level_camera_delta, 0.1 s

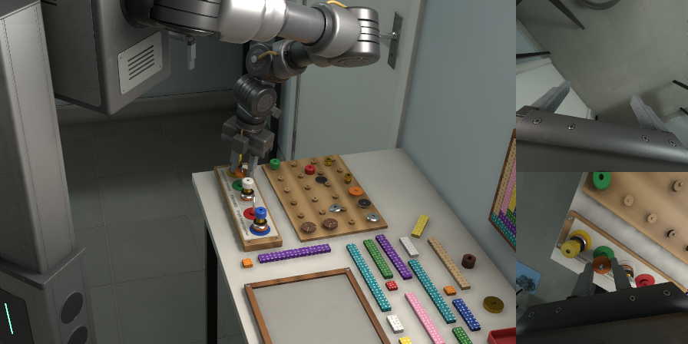R -4 941 1372, -11 99 6, 87 12 -48, 32. L -202 840 1739, 0 100 0, -88 0 48, 110. Camera 1010, 2 57 82, 100 -3 0

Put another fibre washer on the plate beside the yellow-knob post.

R500506500498500496468 L500500500
